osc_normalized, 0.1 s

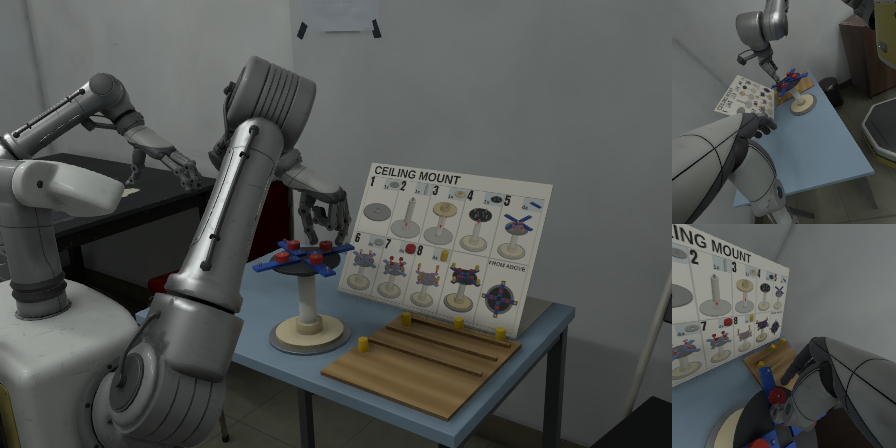R 592 14 193, 0 0 -100, 45 -89 0, 18, tips 15 27 134, 17 75 136, 7 47 73, -11 45 65. L 509 448 235, 0 0 -100, -36 93 0, 104, tips 6 35 118, 25 -136 118, 7 -137 118, -12 -138 114. Base. Camera -252 -830 611, 68 66 -31, 68 -73 -5

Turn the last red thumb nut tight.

[-0.002, 0.004, 0.000, 0.005, -0.006, 0.321, 0.66, 0.000, 0.000, 0.000, 0.000, 0.000, 0.000, 0.000, 0.000, 0.000, 0.000, -0.001, 0.006, 0.000, 0.000, 0.000, 0.000, 0.000, 0.000, -1.00, 0.000, 0.000, 0.000, 0.000, 0.000, 0.000, 0.000, 0.000, 0.000, 0.000, 0.000, 0.000, 0.000, 0.000, 0.000]
